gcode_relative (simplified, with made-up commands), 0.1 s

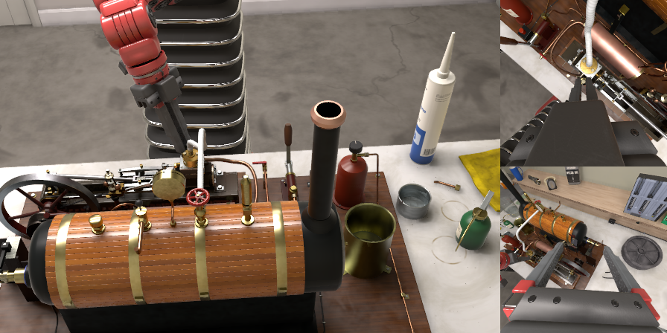R 749 -207 1315, 60 51 -62, 54 -83 -16, 80. L 616 106 1061, 22 30 -93, 79 -61 -1, 8. Camera 1370 286 1782, -69 -5 -72, -5 100 -3

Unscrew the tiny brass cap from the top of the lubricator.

T1 G91 G1 X0.0 Y0.2 Z0.0
T2 G91 G1 X0.2 Y0.3 Z0.4 A0.2 B0.0 C1.4 S6.9
